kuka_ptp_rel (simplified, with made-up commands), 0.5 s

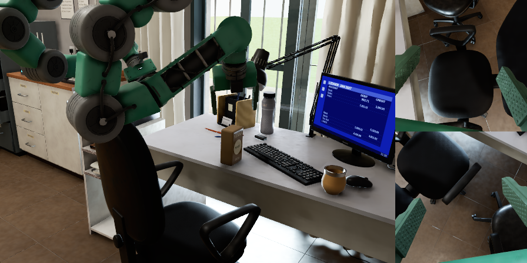R joints 23 -53 31 142 159 123 -99, 280 -256 1061, 43 22 -88, 63 -77 12, 104. L joints 9 -50 84 65 104 -143 116, 342 118 1027, -13 -73 -67, -85 43 -31, 104. Torso joints 399. Camera -595 -779 1332, 76 57 -32, 60 -80 1

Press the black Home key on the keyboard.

R: PTP_REL {A1 0.00, A2 -0.48, A3 0.53, A4 -0.50, A5 0.36, A6 -0.66, A7 0.21}
L: PTP_REL {A1 0.00, A2 -0.01, A3 -0.04, A4 -0.23, A5 -0.38, A6 0.41, A7 -0.54}
SET_torso({t1 9.6})
